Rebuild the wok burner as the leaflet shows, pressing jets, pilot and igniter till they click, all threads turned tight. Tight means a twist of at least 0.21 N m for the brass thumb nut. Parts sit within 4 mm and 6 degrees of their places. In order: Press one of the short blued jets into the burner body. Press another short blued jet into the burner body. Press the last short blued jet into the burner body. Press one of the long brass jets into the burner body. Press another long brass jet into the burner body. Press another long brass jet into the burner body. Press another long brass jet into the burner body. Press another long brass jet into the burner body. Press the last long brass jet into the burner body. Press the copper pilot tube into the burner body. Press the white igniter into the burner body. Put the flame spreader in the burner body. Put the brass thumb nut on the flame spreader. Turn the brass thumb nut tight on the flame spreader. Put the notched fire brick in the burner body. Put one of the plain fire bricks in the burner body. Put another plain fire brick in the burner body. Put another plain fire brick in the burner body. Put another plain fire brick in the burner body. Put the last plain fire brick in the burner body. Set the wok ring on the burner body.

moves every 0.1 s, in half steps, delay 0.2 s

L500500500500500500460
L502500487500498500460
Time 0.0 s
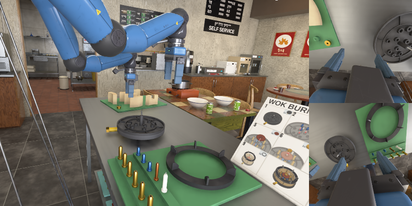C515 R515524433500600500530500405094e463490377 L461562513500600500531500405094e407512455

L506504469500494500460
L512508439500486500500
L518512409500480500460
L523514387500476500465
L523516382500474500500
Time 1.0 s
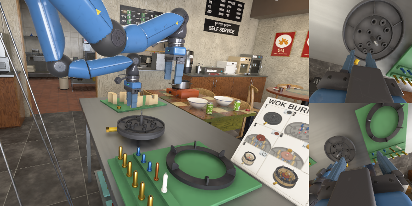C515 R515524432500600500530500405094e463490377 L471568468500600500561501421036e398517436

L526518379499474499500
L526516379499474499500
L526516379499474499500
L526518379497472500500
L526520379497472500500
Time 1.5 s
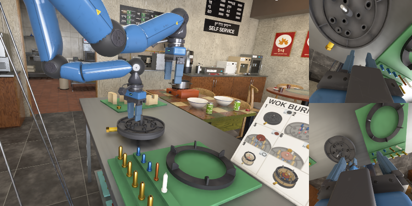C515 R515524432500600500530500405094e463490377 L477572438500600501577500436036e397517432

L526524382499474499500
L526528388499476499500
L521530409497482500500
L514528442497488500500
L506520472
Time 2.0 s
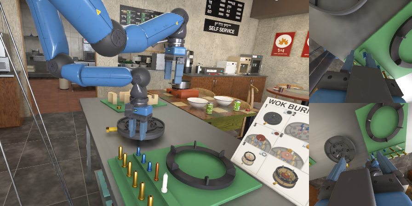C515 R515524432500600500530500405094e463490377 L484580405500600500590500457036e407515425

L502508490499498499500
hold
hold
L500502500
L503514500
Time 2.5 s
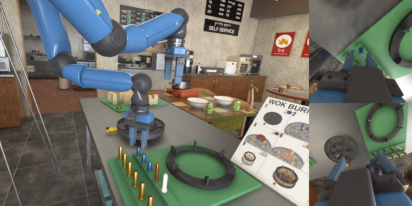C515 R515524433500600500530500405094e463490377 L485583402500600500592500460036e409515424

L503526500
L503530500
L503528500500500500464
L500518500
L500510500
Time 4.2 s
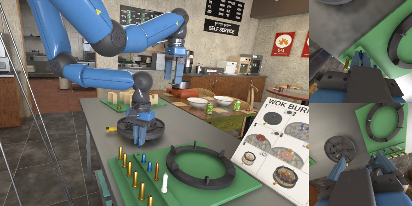C515 R515524432500600500530500405094e463490376 L486580406501600500592499460012e408515425

R533580439 L501460626501508501500
R536592427 L499462627501506501500
R537592426 L501462626503506500500
R539592425 L501464626503508500500
R537592426 L499466627501508501500
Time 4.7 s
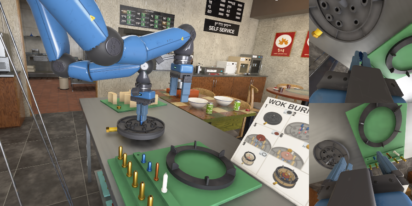C515 R522542419500600500530500405094e463496367 L485568437500600499589500454012e406516433

R536592427 L500478624501508501500
R536584433 L501500617503506500500
R525564448 L500534588501504499500
R516542465 L500560552
R509520483 L499564520
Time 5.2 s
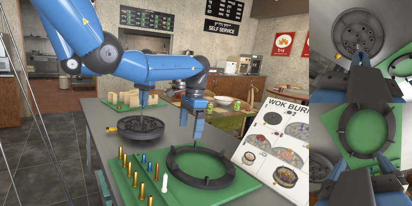C515 R533569398499600500530500405094e466500356 L485563473500600500585500448012e412513443

L498554504
L500530500
L500508500500502500500
hold
hold
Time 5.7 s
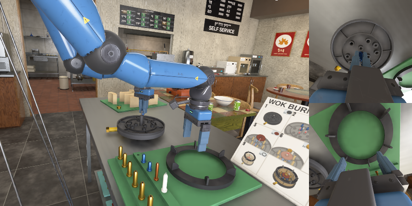C515 R535573395500600500530500405094e466499356 L485576478500600500585500448012e413513444

L500524497
L500544497
L501542499
L500532500
L500528500
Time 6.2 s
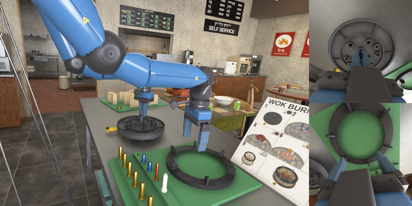C515 R535573395500600500530500405094e466499356 L485581478500600499585500447012e413513444

L499522499
L499506499
L499494499
L499492499
hold
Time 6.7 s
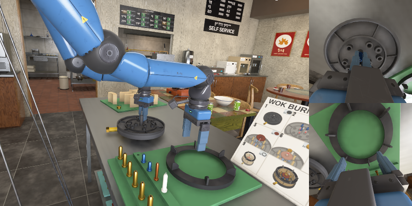C515 R534573395500600500530500405094e466499356 L485586478500600500585500447012e414512444

hold
hold
R512498489 L500496497
R529500481 L500498497500500500511
R549498470 L500500497
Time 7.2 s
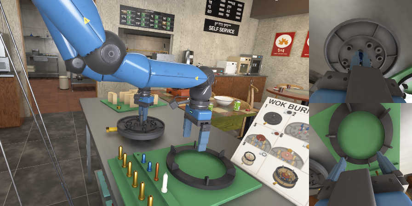C515 R535573395500600500530500405094e466499356 L485586478500600500585500447012e414513444

R560500462 L499496499
R553498466 L499478499
R536498477 L499452499
R517498489 L499424499
L497406494
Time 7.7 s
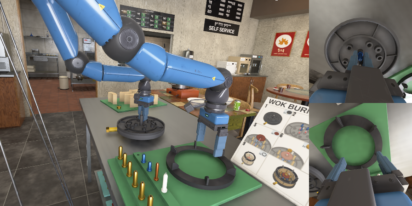C515 R547573387500600500530500405094e477491355 L485584478500600500585500447023e413513444

L499424473500504500500
R500498500 L501454446501510501514
L505480412500516503500
L509494384499520501500
L509500373500522500500
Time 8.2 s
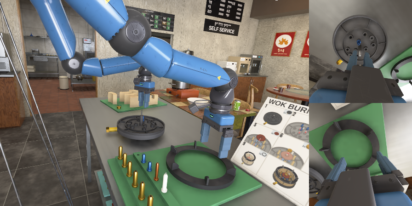C515 R549572386500600500530500405094e480488356 L485564469500600501582500443023e411514440

L508500371500522500500
L506500370499524501500
L505502371497524500500
L508504371497522500500
L509510373499522501500
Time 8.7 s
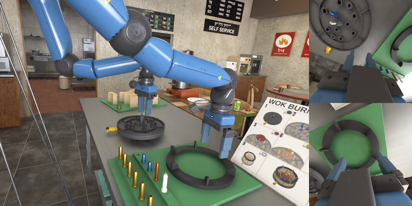C515 R550572386500600500530500405094e480488356 L488564438500600501569501428037e409515433

L509518373500524500500
L509530376499522499500
L507552388497520500500
L507568411497516500500
L504566446499510499500
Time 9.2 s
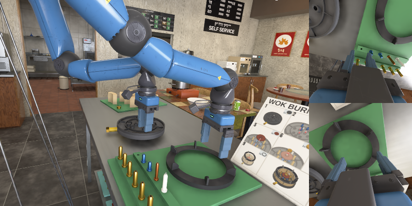C515 R550573386500600500530500405094e480488356 L490568403500600501552501415037e413513424

L501552477
L500530494
hold
hold
hold
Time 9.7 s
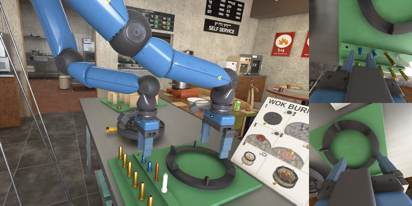C515 R550573386500600500530500405094e480488356 L491583390500600501545501411037e418511419

L500512500
L500526500499502501500
R500500500 L500530500
L499526501500500500463
L500518500
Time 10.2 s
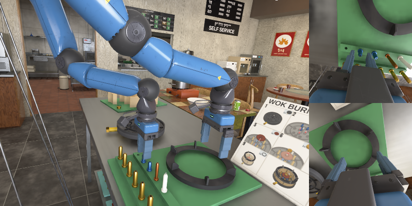C515 R549572386500600500530500405094e480488356 L491586390500600500545500411037e419511419

L500508500
hold
hold
L500500500
hold
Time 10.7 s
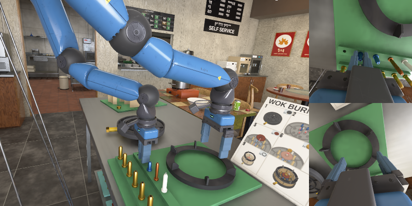C515 R550573386500600500530500405094e480488356 L491590390500600500545500411013e419510418

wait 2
L500478500
L500456503
L497452517500502500500
L492456538
L485464575500504500500
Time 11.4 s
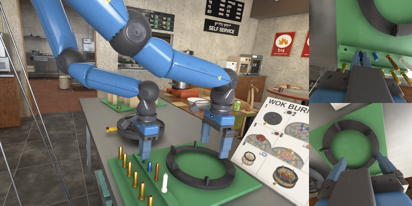C515 R550573386500600500530500405094e480488356 L491585391500600500545500411011e418511419

L479474608500506500500
L475480625500508500500
L477484630501508501500
L477486630501508501500
L477486630503508500500
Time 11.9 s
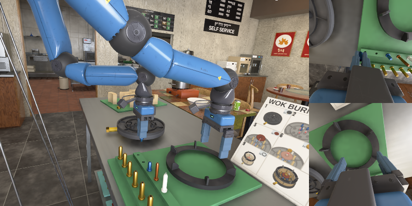C515 R550573386500600500530500405094e480488356 L487576413500600499540499408011e408515427

L475488631503506500500
L477492630501506501500
L478496628501508501500
L480502621503508500500
L483514590
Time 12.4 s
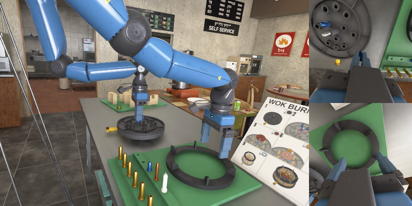C515 R550573386500600500530500405094e480488355 L480573448500600499534499406011e402516434

L490522553503502500500
L497516523
hold
hold
hold
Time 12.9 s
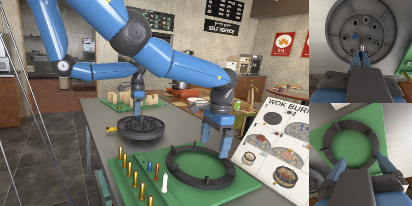C515 R550573386500600500530500405094e480488356 L477576468500600500530500405011e403516438

L499522501
L497544500
L499542499499500499500
L500532500
L500526500
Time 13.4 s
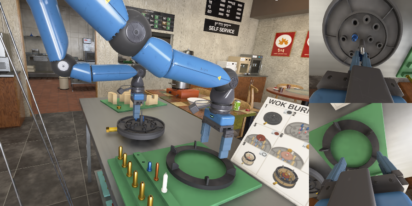C515 R550573386500600500530500405094e480488356 L476582468500600500530500405011e403516438

L500520500
L499506499
L499494499
L499492499
L499490499
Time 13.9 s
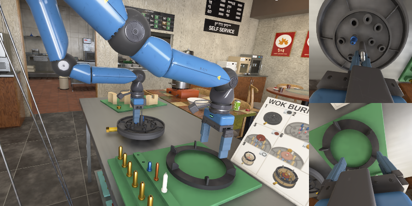C515 R549572386500600500530500405094e480488356 L476585468500600500530500405011e403516438

hold
hold
R485498478500498500460 L500494500
R469500455500496500460 L499498499499500501511
R450502429500494500460 L499500499
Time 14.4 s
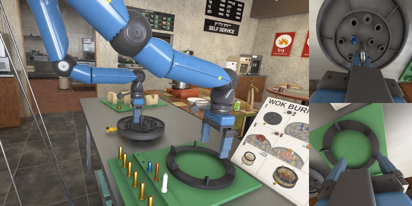C515 R550573386500600500530500405094e480488356 L476585468500600500530500405011e403516438

R437500413500492500500
R428500398500490500460 L499482499
R424500390499490501468 L500460500
R421502388499490501500 L502444493500502500500
R421502388499488501500 L502436482500504500500
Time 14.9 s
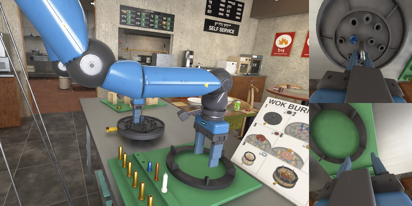C515 R536572366501600500536500407054e460507342 L476584468500600499530499405022e403516438

R433500406499490501500 L510448447500510500500
R454500434499494501500 L521472406500516500514
R476502463 L526490379500520500500
R492502486 L529498371499522501500
L529500368499524501500
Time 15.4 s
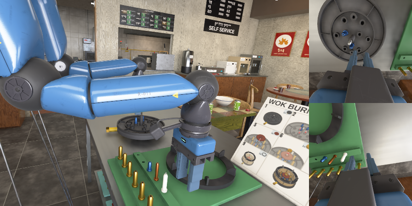C515 R518572341500600500544500410036e439515331 L479571457500600500523500403022e402516436

R500500500500500500500 L529500368500524500500
L526500368499522499500
L528500366497522500500
L528504366497524500500
L530510366499524499500
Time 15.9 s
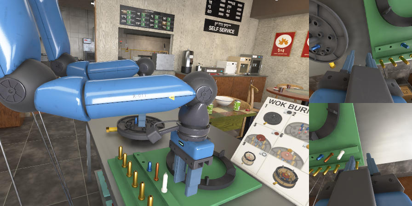C515 R518573339500600500545500411036e438516331 L487570421500600500502500400036e407515429

L527524372500522500500
L526536379497520500500
L519544410497516500500
L511546451
R499498501 L505532482499504499500
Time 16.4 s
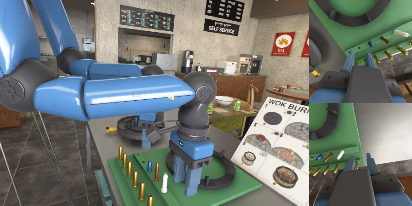C515 R517573339500600500545500410036e438516330 L495575386500600500481500402036e421509416

L502514496
L500502500
hold
hold
L501510499
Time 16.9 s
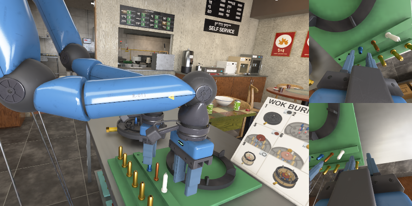C515 R517572339500600500545500410036e438516331 L496582379500600500476500403036e425507413

L503524500
L503532500500498500500
L503532500500498500464
L503524500
L500512500
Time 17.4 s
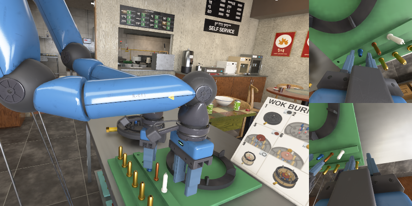C515 R517573339500600500545500410036e438516330 L497588379500600500477500403036e428505411

hold
hold
L500500500
hold
hold
